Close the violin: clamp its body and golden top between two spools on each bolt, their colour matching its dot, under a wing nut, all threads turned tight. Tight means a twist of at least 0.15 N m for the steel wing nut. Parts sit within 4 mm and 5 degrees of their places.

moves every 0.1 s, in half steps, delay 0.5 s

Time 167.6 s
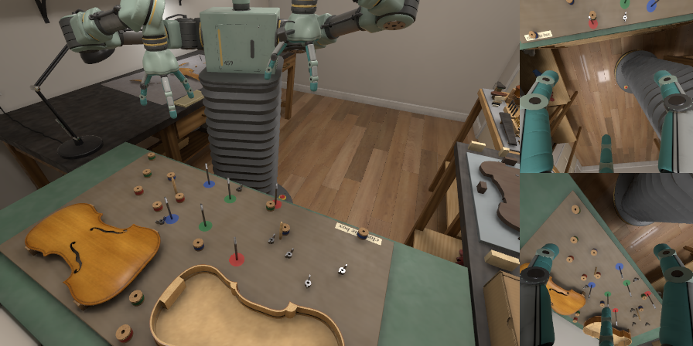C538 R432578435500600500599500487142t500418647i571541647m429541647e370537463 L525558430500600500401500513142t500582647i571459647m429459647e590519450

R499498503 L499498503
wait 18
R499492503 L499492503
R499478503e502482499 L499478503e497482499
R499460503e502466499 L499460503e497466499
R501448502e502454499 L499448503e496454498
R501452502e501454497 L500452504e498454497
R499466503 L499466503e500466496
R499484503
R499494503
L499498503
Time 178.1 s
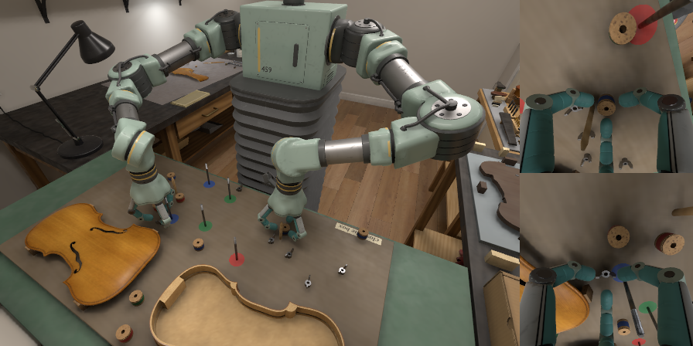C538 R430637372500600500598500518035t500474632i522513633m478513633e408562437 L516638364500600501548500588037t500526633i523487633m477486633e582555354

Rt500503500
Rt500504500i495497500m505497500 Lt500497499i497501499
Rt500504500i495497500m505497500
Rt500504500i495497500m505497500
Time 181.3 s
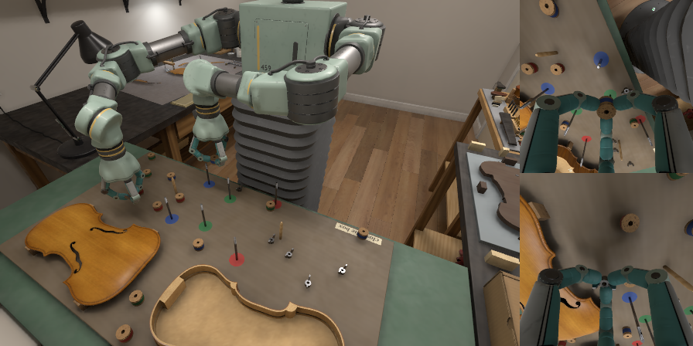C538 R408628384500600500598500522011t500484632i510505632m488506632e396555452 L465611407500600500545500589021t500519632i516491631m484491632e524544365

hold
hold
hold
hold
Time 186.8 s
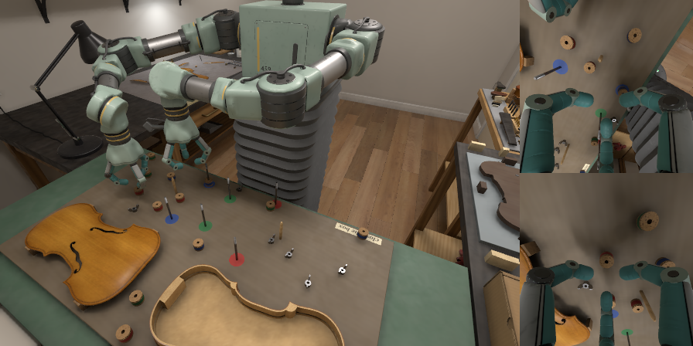C538 R405628403499600499596501526040t500472632i525514632m476514632e389554468 L446612402500600500452500588040t500528632i524486633m476486633e511551374

R499498533 L497550495
R501498521 L499532498
R502496511 L502516499
L503506501500498500500
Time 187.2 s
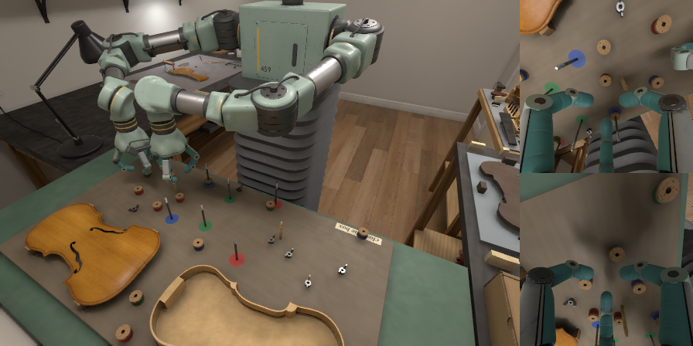C538 R403628419500600500597500525040t500472632i525514632m476514632e385553484 L439619395500600500411500545040t500528632i524486633m476486633e508558378

hold
hold
L504498502
hold
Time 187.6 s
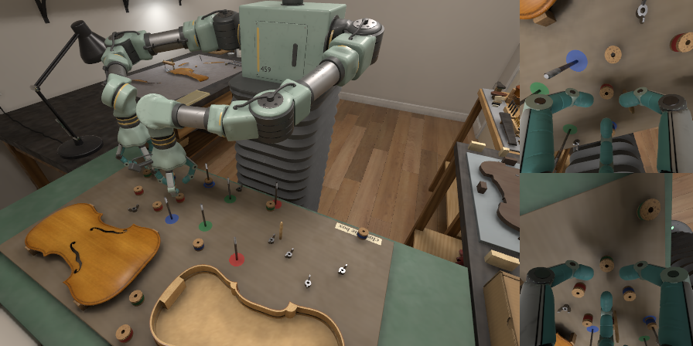C538 R403628424500600500597500525040t500472632i525514632m476514632e384553490 L438627394500600500406500533040t500528632i524486633m476486633e507563381

hold
R503508501 L504508500
R503520501 L503520501
R503542501 L503542501
R501556502 L503556501
R501556502 L503556501
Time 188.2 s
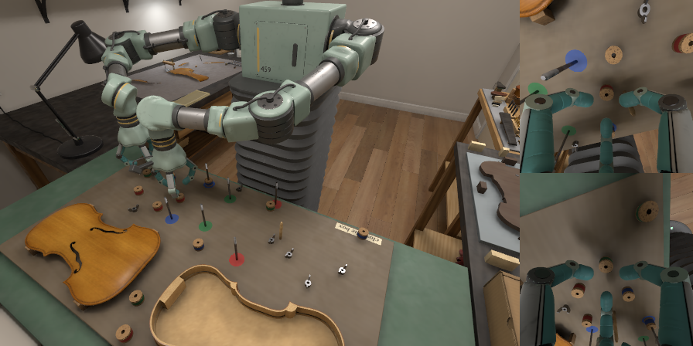C538 R402628425500600500597500525040t500472632i525514632m476514632e384553491 L438628394500600500405500533040t500528632i524486633m476486633e507564381

R501546502t500505500i497498500m503498500 L503546501t500495500i496502500m504502500
R504528502t500512500i490494500m510494500 L503528501t500487500i489506500m510506500
Rt500512500i490494500m510494500 Lt500491500i492505500m508505500
Rt500499499i499499499m501499499 Lt500499499i497502498m503502498
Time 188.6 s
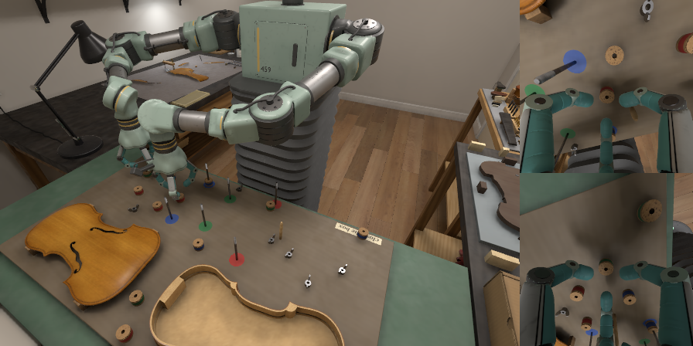C538 R402631425500600500597500525040t500472632i525514632m476514632e385554491 L438631394500600500405500533040t500528632i524486633m476486633e507566382

R503498501t500500498i497498497m503498497 Lt500504500i499501499m501500500
Rt500502497i494497495m506497495 Lt500501499i496502498m504502498
Rt500507497i491495495m509495495 Lt500496498i492504496m507504496
Ri493496497m507496497 Lt500494497i490505495m509505495
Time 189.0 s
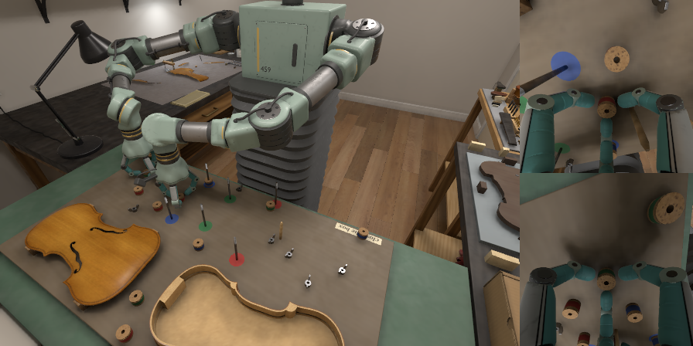C538 R402639425500600500597500525033t500476633i522513633m478513633e385558490 L438639394501600500405500533032t500524633i521487633m479488633e507570384

R503494501 L504494502i492505495
R503482501 L504482502i493504496
R504464500m507496496 L504464500
R512430497 L509430492t500496498i494503497m506503497
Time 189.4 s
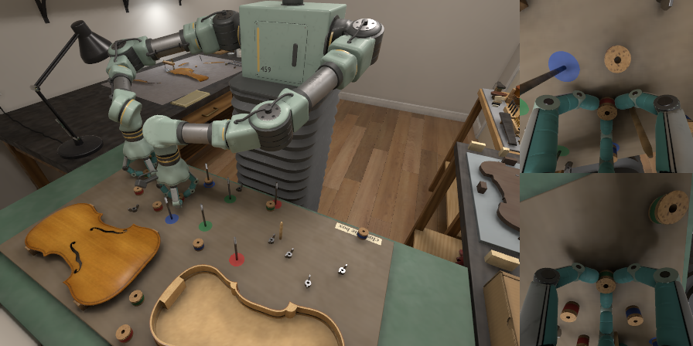C538 R402640425500600500597500525022t500480631i517509631m484509631e385559490 L438640394500600500405500533024t500522632i516490632m483490632e507571384

R524400493500498500500 L520400483t500497499i496502498m505502498
R548378483500494500500 L539378463
R573372473500490500500 L559372442i495502497e555426433
R603392462500486500500 L581392417t500497498m506503497
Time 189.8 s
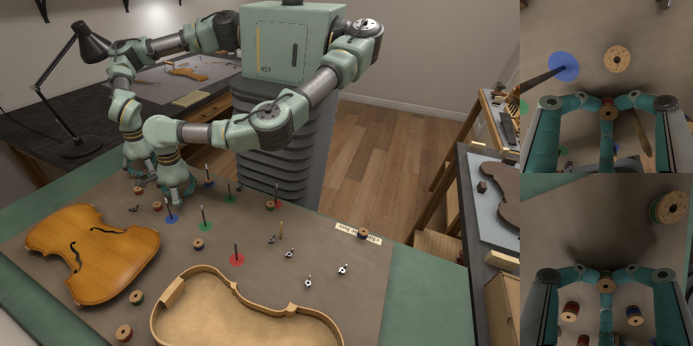C538 R402639425500600500597500525020t500481631i516509631m484509631e385558490 L438639394500600500405500533020t500520632i514492631m485492631e507571384

R626418454500484500500 L598418398500502500500t500496497i494503496m506504496
R643452448501480502500 L610450384t500495497i493503495m507504495
R650474444501476502500 L616474378500504500500t500497498i494503497m506503496
R657488443500472500500 L620488376e619490442
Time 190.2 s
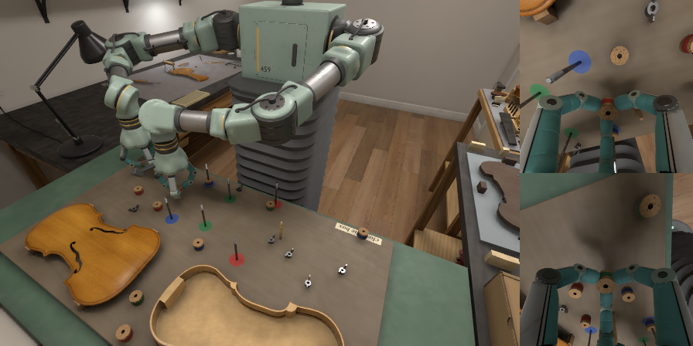C538 R405627424500600500597500526020t500481631i516509631m484509631e384553490 L440627392500600500406500533021t500520632i515492632m485491632e509562379

R658494442500470500500 L620496376500504500500m506503497
R659498443500470500500 L616496378
R658498442500472500500 L608496388500502500500
R651498446499476498500 L591498407
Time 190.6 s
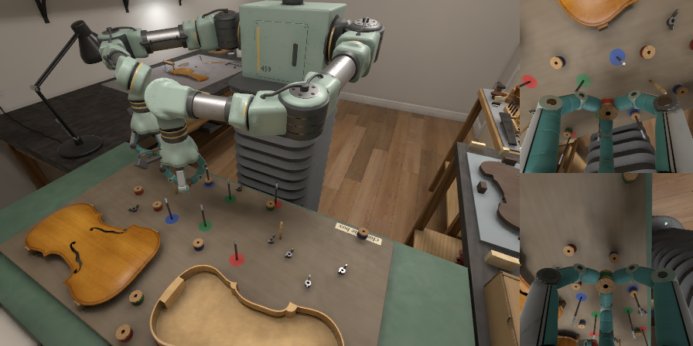C538 R422612417500600500594500534020t500481631i516509631m484509631e386548477 L453613377500600500406500533020t500520631i515492631m485492632e523553366

R640498450499480498500 L571498428
R616498460499484498500 L549498453
R588498469500488500500 L528498472
R559498482 L515498486
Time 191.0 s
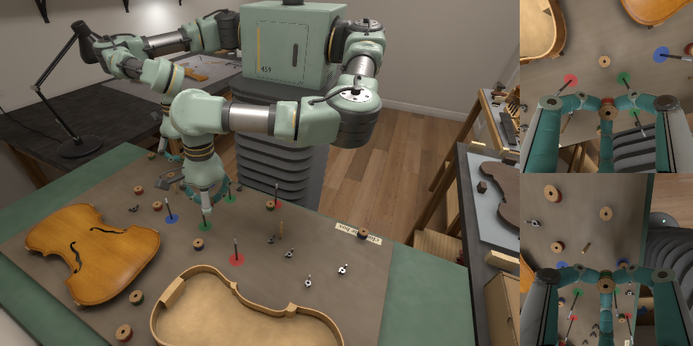C538 R446611407499600500588501548020t500481631i516509631m484509631e394550454 L471612357500600500406500535020t500521632i515492632m485492632e542552357

R535498489
R519498496499498498500
hold
hold
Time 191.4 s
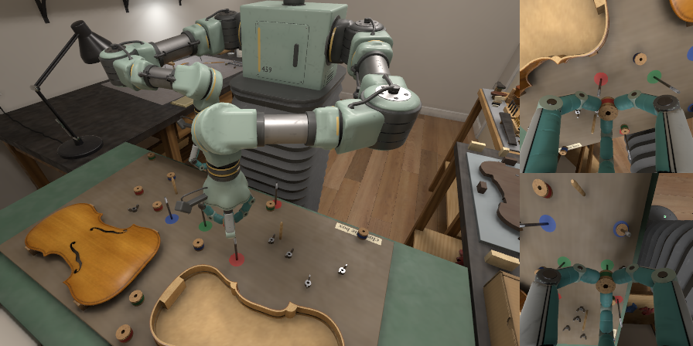C538 R469611399499600500581501558020t500481631i516509631m484509631e408552434 L483612344499600500406499535020t500521632i515492632m485492632e554550354

hold
hold
hold
hold
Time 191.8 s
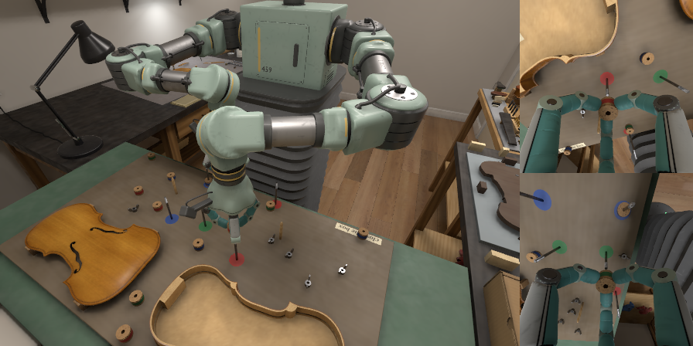C538 R476611396499600500579501561020t500481631i516509631m484509631e415552428 L485612342500600500406500535020t500521632i515492632m485492632e555550354

hold
R499498503 L500496504
R498498504 L499496505
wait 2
R499498503
hold
L499498503500502500500
hold
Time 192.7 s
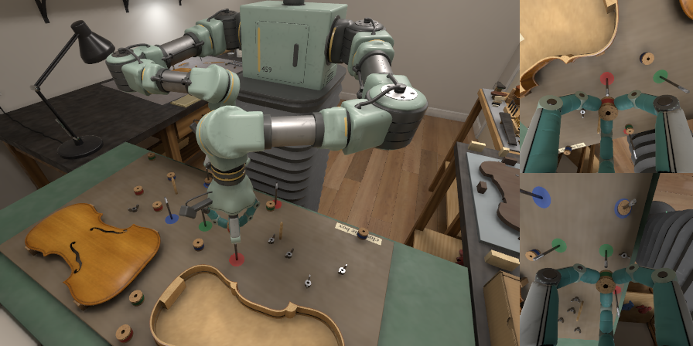C538 R476612395500600500579500561020t500481631i516509631m484509631e415552428 L485612342500600500406500535020t500521632i515492632m485492632e555550354

Rt500506497i492496496m508495495 Lt500496498i492503495m507504496
R501502502t500507496i490496494m509494494 L501502502t500495497i491503494m508505495
R501510502t500508496m510494494 L503508501t500494497
R499522503i490495494 L503520501
R499530503i491495494m510494493 L503530501i492504495
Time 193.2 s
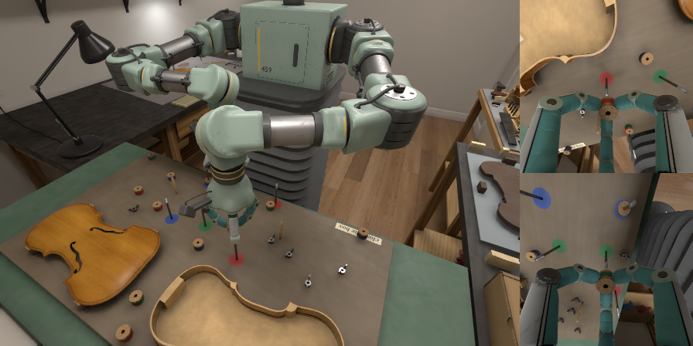C538 R476612396500600500579500561020t500481631i516509631m484509631e414552428 L485612342500600500407500536020t500521632i515492632m485492632e555550354

R499534503 L503536501m509505494
R501532502 L502532503
R501524502 L502524503i491504495m510505494
R501514502 L502514503
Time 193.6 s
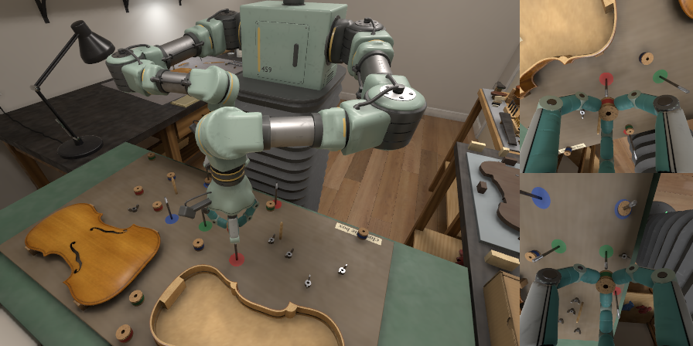C538 R476613396500600500579500561020t500482631i515509631m484509631e414553428 L485612342500600500407500536020t500520631i514492631m484492632e555550354

L501506502
R502502503 Lt500493497i490505494
Lt500493496m510505493
Li490505493
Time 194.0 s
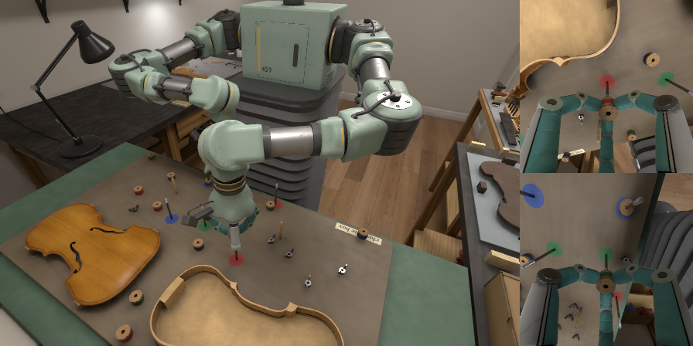C538 R476618396500600500579500561020t500482631i515509631m484509631e415556429 L485618342500600500407500536020t500520631i514492631m485492631e555553354

Lm511506493
hold
hold
R501504502t500507496i492495495m510495494 L502504503i491505494m510505494
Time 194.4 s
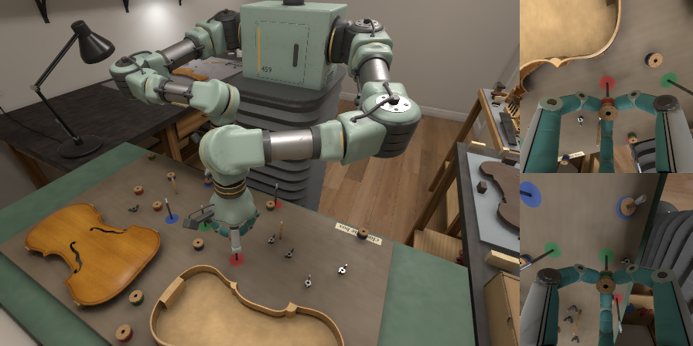C538 R476619396500600500579500561020t500482632i515509631m484509631e415557429 L485620342500600500407500536020t500520632i514492631m485492631e555554354

R501512502t500506496m509495494 L502512503t500494497i491504495m509505495
R501530502i493496496m509496495 L502530503t500495497i492504495m508504495e492530507
R499546503m508496495 L501546502
R499562503t500505497 L499562503
R499572503i493496496 L499572503
R499574503 L501574502i493504496
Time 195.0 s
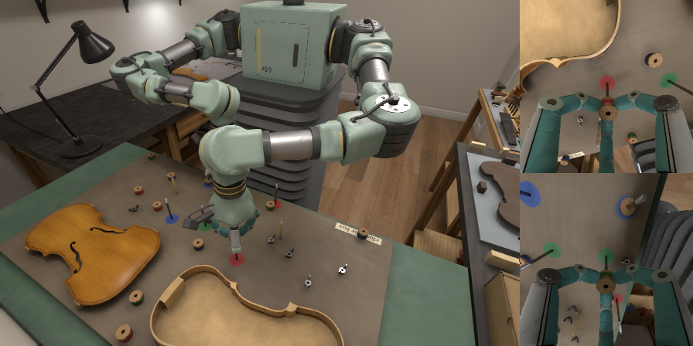C538 R476620396500600500579500561020t500482632i515509631m484509631e415558429 L485620342500600500407500536020t500520632i514492631m485492631e555554354

R501568502i494496496m507496496 L501568502
R501552502 L501550502t500496498
R501534502t500504498i495497497m505497497 L502534503t500497498i494503497m506503497
R501518502500496500500t500501499i498499499m502499499 L502518503500494500500t500499499i498501499m502501499
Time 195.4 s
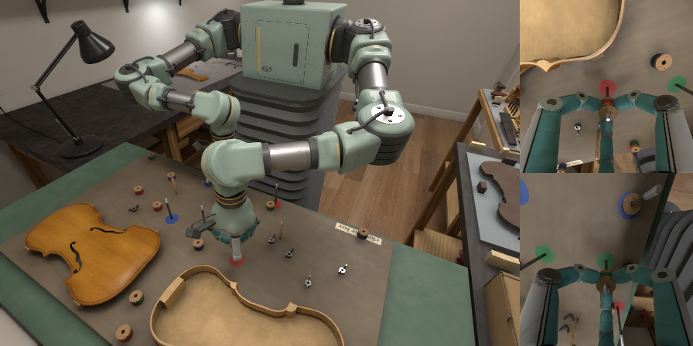C538 R476627396500600500579500561020t500482631i515509631m484509631e415562430 L485628342500600500407500536020t500520632i514492631m485492632e554559355

R499508503500492500500t500499500i500501500m499500500 L500508504500492500500t500501500i500499500m499500500
R499502503500496500500t500498500i502501500m498501500 L499500503500496500500t500502500i502499500m498499500
R499496503500504500500t500499500i500501500m500500499 L499496503498502501500t500500499i500500499m500500499
R501484502t500499500i501501500m499501500 L501486502498506501500t500501500i501499500m499499500
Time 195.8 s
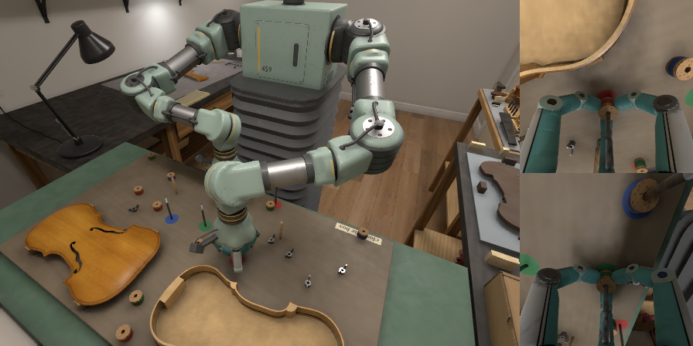C538 R476638396500600500579500561020t500482631i515509631m484509631e417569431 L485638342500600500407500536020t500520632i514492631m485492631e553566357

R501464502t500495500i504502500m496503500 L499474503t500506500i507496500m494496500
R501430502i505502501m495503501 L491452505500504500500t500507501i510494501m491495501
R502400503t500496501i504502501 L480436509500506500500t500505501i508495501m493496501
R505380509500504500500m498501501 L456436519500512500500i504498501
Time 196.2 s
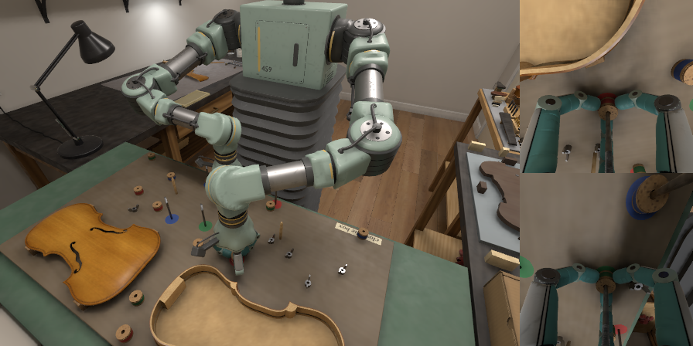C538 R476640396500600500578500563023t500480632i517510631m483510631e417570432 L485640342500600500406500534024t500522632i516491632m483491632e553567358

R510376517500510500500 L431448529500516500500m499499500
R519402533500520500500i501501500 L408468538499522498500
R526442545500528500500 L396482540499524498500
R531500549500532500500 L402490539500524500500
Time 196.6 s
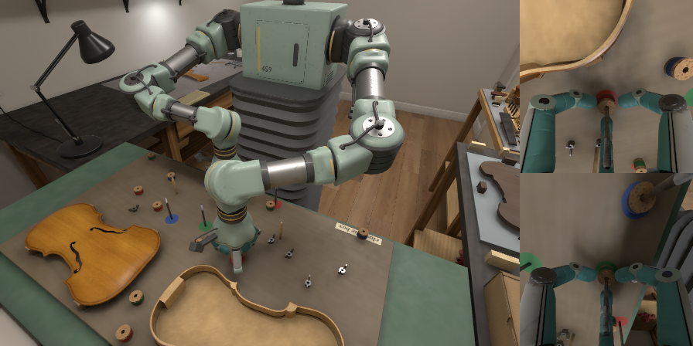C538 R476634396500600500579500561032t500476632i520511632m479512632e416568431 L485636342500600500407500536037t500527632i522487632m477487632e553566357

R529544545500530500500 L419494532500520500500e415502536
R523566535500524500500 L446496523500514500500
R516566523501516502500 L467498515
R510550513 L484498509
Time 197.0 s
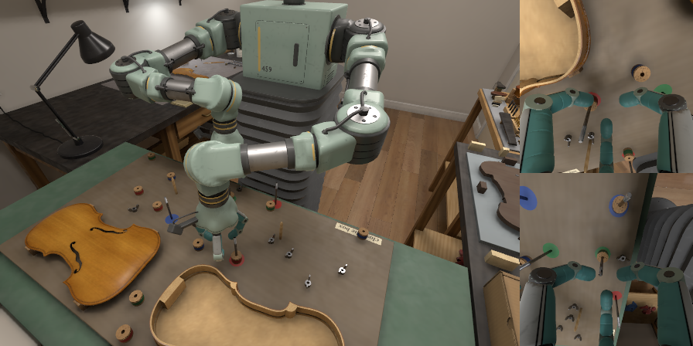C538 R478616398500600500583500556034t500475633i521512632m478513632e415557429 L474629346500600500410500544041t500528633i525486633m475486633e545560358

R507534508500504500500
hold
hold
R501502502
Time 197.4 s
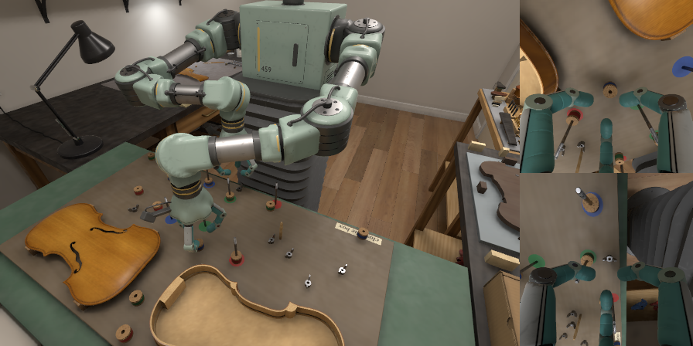C538 R482622405500600500591500542035t500475633i522513632m478513632e417562429 L461628351500600500416500554041t500528633i525486633m475486633e531559363

hold
hold
hold
hold
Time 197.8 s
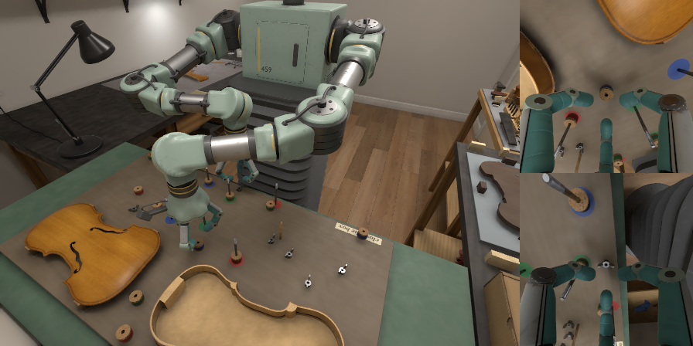C538 R483628406500600500592500540035t500475633i522513632m478513632e418567430 L460628351500600500416500554041t500528633i525486633m475486633e529559364

hold
L503496501
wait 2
R501504502 L504508502
R501514502 L504520502
R501530502500498500500 L504542502
R501542502 L503556501
R501552502500496500500 L501556502
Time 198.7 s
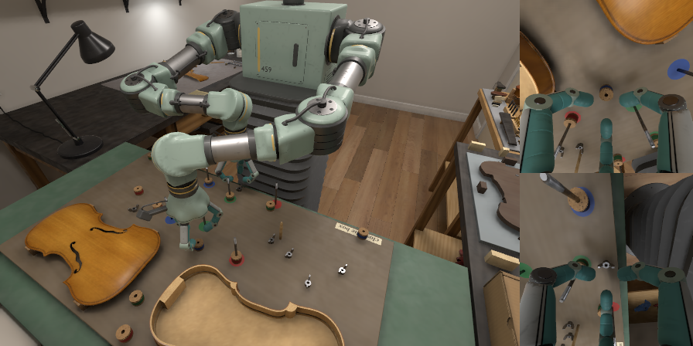C538 R483628406500600500592500540035t500475633i522513632m478513632e418568430 L460628351500600500416500554041t500528633i525486633m475486633e529559364

R501554502 L502546503t500495500i496502500m504502500
R501546502 L502528503t500487500i489506500m510506500
R503532501t500504500i497498500m503498500 Lm510506500
R503518501t500505500i496498500m504498500 Lt500500499i498501499m501501499
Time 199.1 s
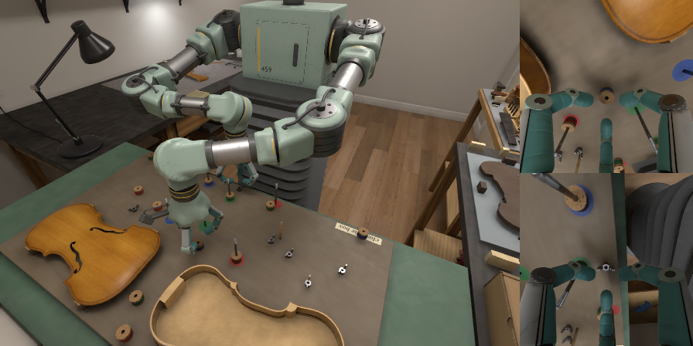C538 R483631406500600500592500540035t500475633i522513632m478513632e418569430 L460632351500600500416500554041t500528633i525486633m475486633e529561364

Rt500505500m504498500 Lt500500498i497502497m503502497
R501502502t500504500i496498500m504498500
Rt500503500i496498500m504498500 Li496502498m504502498
Ri496498500m504497500 L501496502
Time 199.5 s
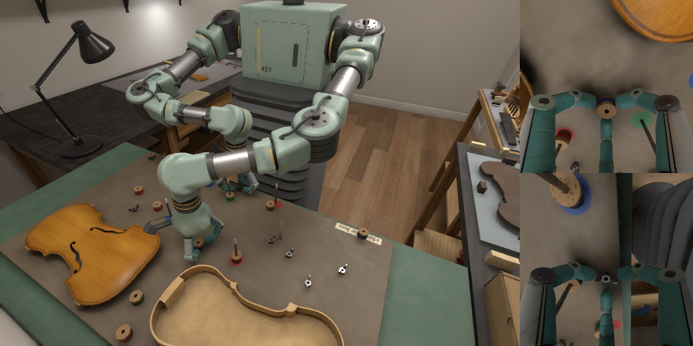C538 R483639406500600500591500542035t500475633i522513632m478513632e419574432 L460639351500600500416500554028t500521633i519489633m480489633e528566366

Rt500503500i496497500m504497500 Lt500498499
Rt500503500i496497500m504497500
Rt500504500i496497500m504498500
Rt500504500i496498500m504498500
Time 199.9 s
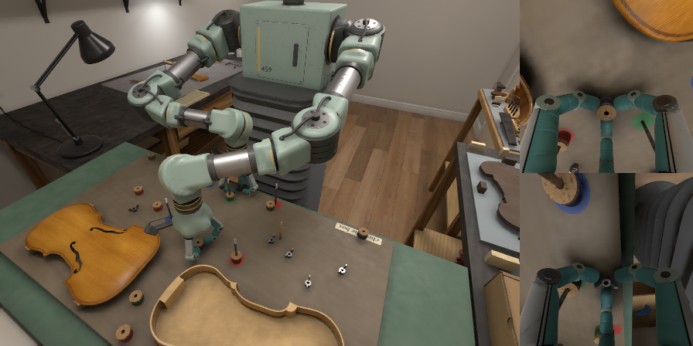C538 R483641406500600500591500542024t500481632i518510632m482510632e419576433 L460640351500600500416500554022t500519631i516491631m483491631e528566366

Rt500504500i498499500m500501500
Rt500504500i501501500
Rt500500499i499500499m502499499
Rt500501498i496498497m505497497
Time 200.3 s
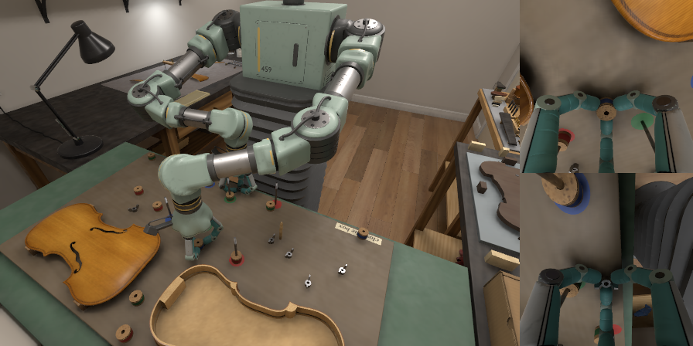C538 R483641406500600500591500542015t500484632i513508632m487507632e419576433 L460640351500600500416500554022t500519631i516491631m483491631e528566366

R501496502i494497497m506496497 L503494501
R501484502t500502499 L501482502i497502498
R501464502i496499498 L501464502
R492428502 L500432504
